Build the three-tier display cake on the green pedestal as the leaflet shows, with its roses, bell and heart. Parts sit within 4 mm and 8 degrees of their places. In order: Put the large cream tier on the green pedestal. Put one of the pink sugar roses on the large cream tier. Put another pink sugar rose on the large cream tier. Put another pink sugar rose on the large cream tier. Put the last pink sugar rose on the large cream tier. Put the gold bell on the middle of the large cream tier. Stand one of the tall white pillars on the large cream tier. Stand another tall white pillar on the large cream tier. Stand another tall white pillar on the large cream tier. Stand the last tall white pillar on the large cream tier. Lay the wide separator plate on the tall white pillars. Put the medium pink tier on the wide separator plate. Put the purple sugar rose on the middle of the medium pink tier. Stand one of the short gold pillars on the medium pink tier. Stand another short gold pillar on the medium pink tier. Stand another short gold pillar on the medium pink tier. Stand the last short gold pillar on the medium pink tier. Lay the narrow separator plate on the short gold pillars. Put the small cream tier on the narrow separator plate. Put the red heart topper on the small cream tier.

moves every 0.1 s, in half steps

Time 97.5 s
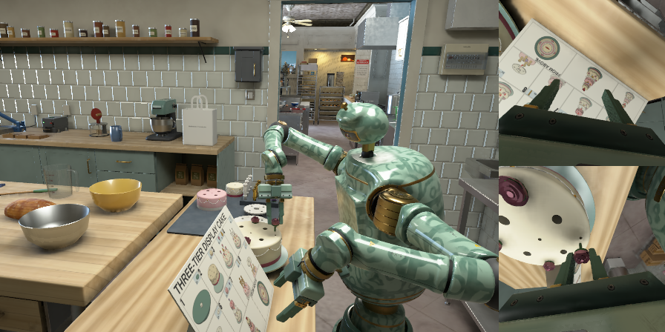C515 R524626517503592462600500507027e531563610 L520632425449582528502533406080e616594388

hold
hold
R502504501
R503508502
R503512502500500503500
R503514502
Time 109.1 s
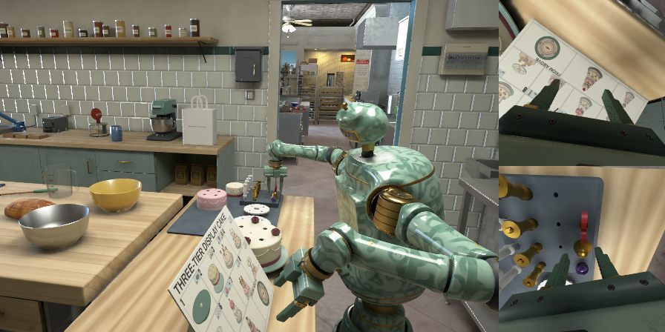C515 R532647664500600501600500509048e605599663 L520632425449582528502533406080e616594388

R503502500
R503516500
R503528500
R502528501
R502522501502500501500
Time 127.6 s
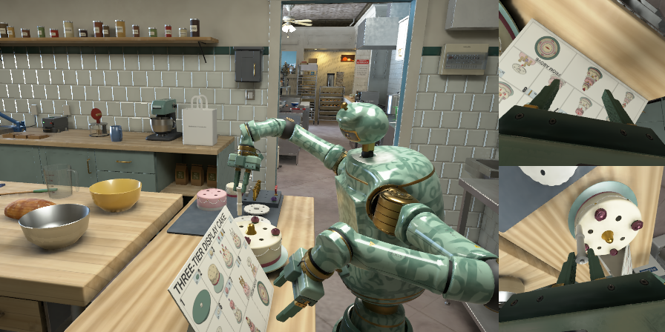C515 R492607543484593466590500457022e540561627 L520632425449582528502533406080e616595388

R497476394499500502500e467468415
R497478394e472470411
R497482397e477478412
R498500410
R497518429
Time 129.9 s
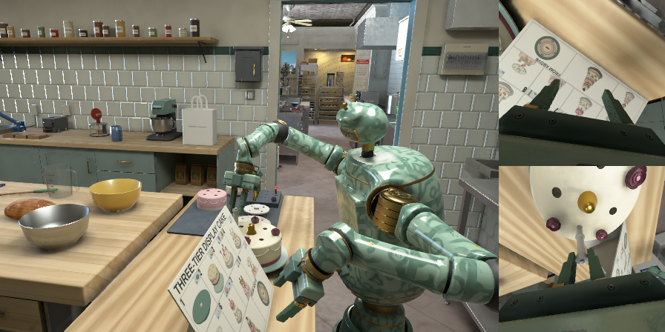C515 R491615513483593467590501457022e529560599 L520632425449582528502533406080e616595388

R502508501
R502518501
R500526500
R500530500
R502526501
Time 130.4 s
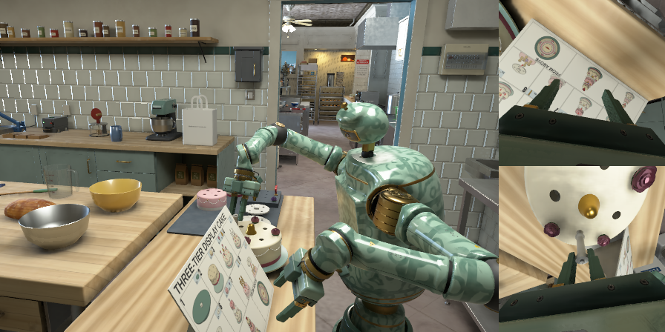C515 R491621513484593467590501457022e528563599 L520632425449582528502533406080e616595388

R502518501
R502512501
R500508500500500500514
hold
hold
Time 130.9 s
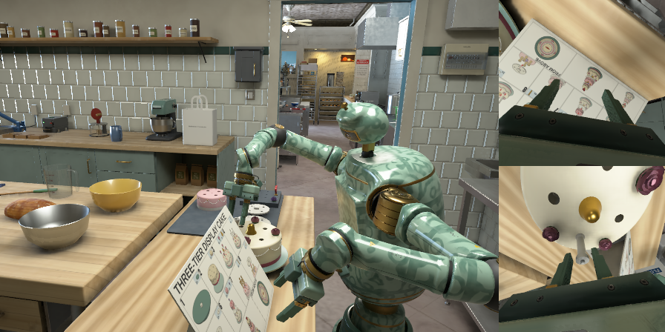C515 R491624513484593467590501457036e527564599 L520632425449582528502533406080e616595388

hold
hold
hold
R502490501
R502482501
R502472501
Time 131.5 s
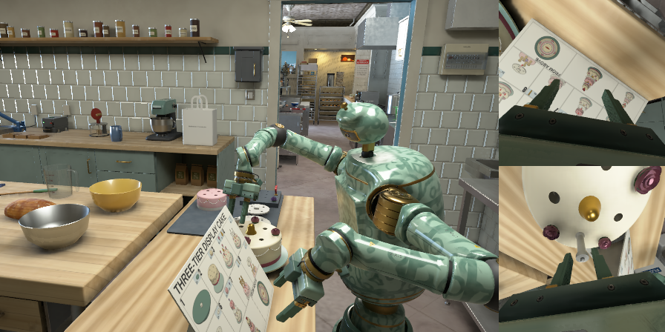C515 R491622513483593467590501457036e528564599 L520632425449582528502533406080e616595388

R502466504e510476500
R501464523
R502466546500502500500
R504480577500504500500
R505498597500506500500
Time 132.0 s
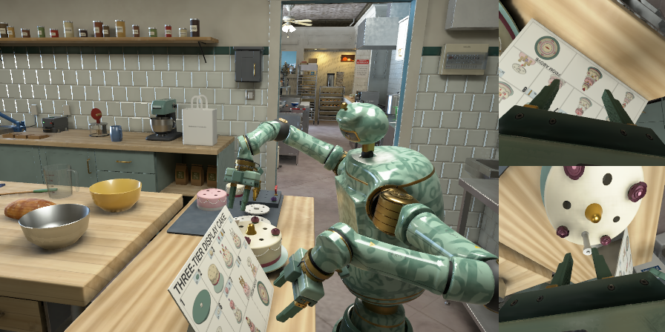C515 R491614520483593467590501457036e532559607 L520632425449582528502533406080e616595388

R506508605500506500500
R506510605501504498500
R506512605501504498500
R506512605501504498500e546518580
R506512605501504498500e551518576
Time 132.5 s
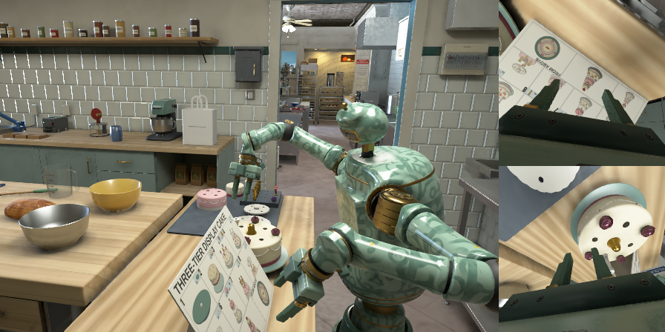C515 R492616551481593468588501452036e542564631 L520632425449582528502533406080e616595388

R505512607501506498500
R505512607500506500500
R506512605500504500500
R506512605503504500500
R505514607503506500500
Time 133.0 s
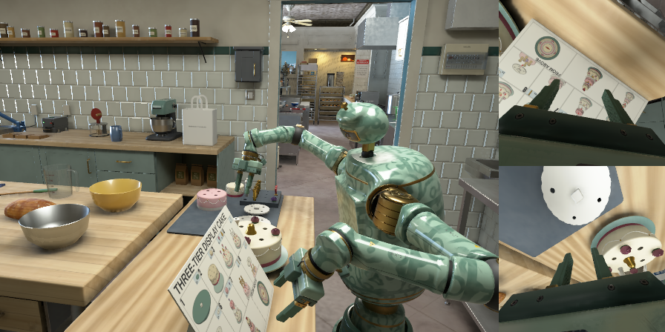C515 R493619579479593468585501448036e557572648 L520632425449582528502533406080e616595388

R503514606501506498500
R505512607501506498500e554522534
R506510605
R506510605502504501500
R503512606500506500500
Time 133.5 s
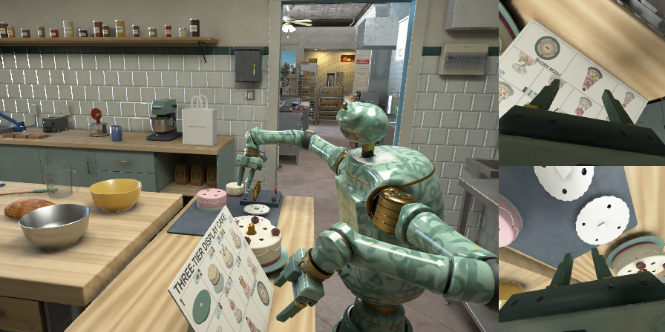C515 R494622608478593469583501444036e572580658 L520632425449582528502533406080e616595388

R503512606501506498500
R505512607501506498500
R504510604502506501503
R504510604502506501500
R505512607
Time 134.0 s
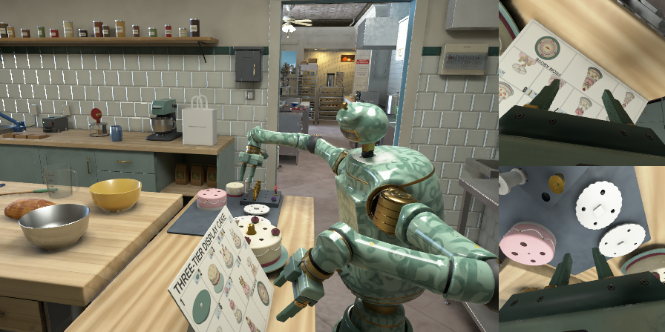C515 R495625634477593470580501440039e580585661 L520632425449582528502533406080e616595388

R503510606501504498500
R503510603503506500500
R504510591502506501500
R504508577e493496500
R502504556502504501500e491492499
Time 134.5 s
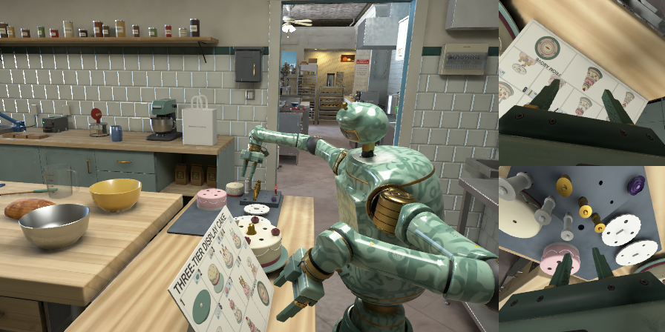C515 R496628661476593471578500437039e581586661 L520632425449582528502533406080e616594388

R500502534
R499502522
R501500513
hold
R499498502
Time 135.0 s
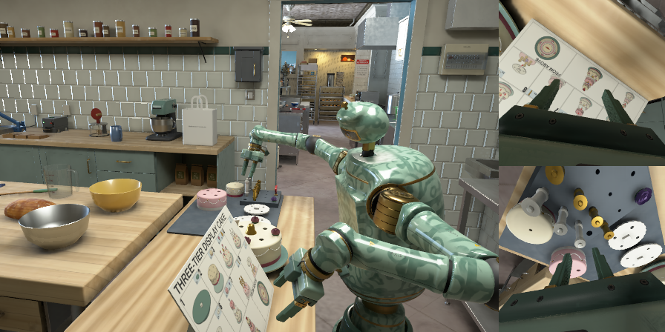C515 R497628668475593472577501436039e580585661 L520632425449582528502533406080e616594388

hold
R500500500
hold
hold
hold
R500506500
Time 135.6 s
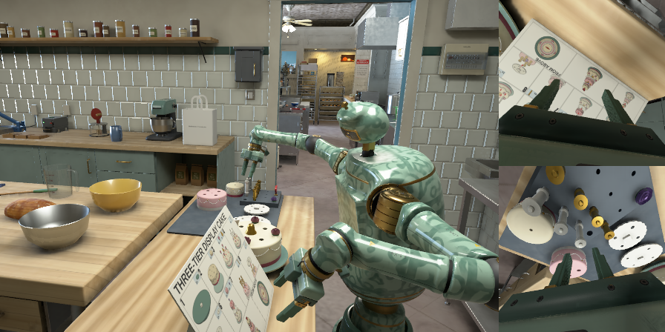C515 R496628668475593472577501436039e579585661 L520632425449582528502533406080e616594388

R500512500498500499500
R503518500
R503522500
R502526501
R502526501
